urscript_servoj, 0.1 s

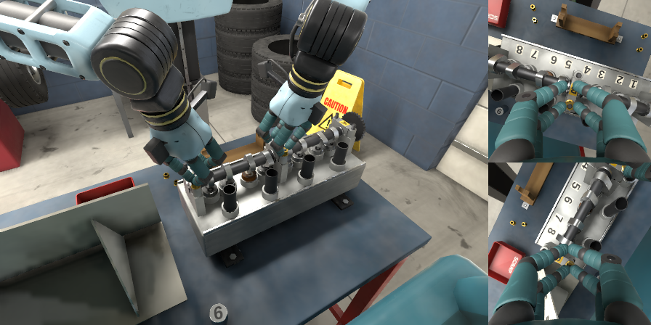R joints 86 38 -99 92 -78 72 -160, 470 -104 197, -14 25 -96, 86 51 0, 0, tips 19 -8 128, 19 5 127, -19 7 128, -19 -7 128. L joints 101 17 -123 79 -55 70 155, 461 61 194, -28 -8 -96, -29 96 0, 6, tips 19 12 130, 19 -10 130, -19 -13 131, -19 13 130. Torso joints 804. Base. Camera 800 -191 509, -66 35 -66, 47 89 0
servoj([1.4978, 0.6644, -1.7253, 1.6017, -1.3604, 1.2625, -2.7940]) # right
rq_move(255) # right
set_thumb([0.019, -0.008, 0.128]) # right
set_index([0.019, 0.005, 0.127]) # right
set_middle([-0.019, 0.007, 0.128]) # right
set_ring([-0.019, -0.007, 0.128]) # right
servoj([1.7675, 0.2890, -2.1398, 1.3720, -0.9595, 1.2300, 2.7012]) # left
rq_move(241) # left
set_thumb([0.019, 0.012, 0.130]) # left
set_index([0.019, -0.010, 0.130]) # left
set_middle([-0.019, -0.013, 0.131]) # left
set_ring([-0.019, 0.013, 0.130]) # left
set_torso([0.804])
set_base([0.000, 0.000, 0.0000])

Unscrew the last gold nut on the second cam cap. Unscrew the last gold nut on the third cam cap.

servoj([1.4916, 0.6627, -1.7255, 1.5957, -1.3554, 1.2608, -2.8001]) # right
rq_move(211) # right
set_thumb([0.019, -0.020, 0.131]) # right
set_index([0.019, 0.019, 0.131]) # right
set_middle([-0.019, 0.018, 0.131]) # right
set_ring([-0.019, -0.018, 0.131]) # right
servoj([1.7669, 0.2883, -2.1397, 1.3727, -0.9606, 1.2324, 2.6945]) # left
rq_move(211) # left
set_thumb([0.019, 0.019, 0.131]) # left
set_index([0.019, -0.018, 0.132]) # left
set_middle([-0.019, -0.019, 0.132]) # left
set_ring([-0.019, 0.018, 0.131]) # left
set_base([0.000, 0.000, -0.0002])
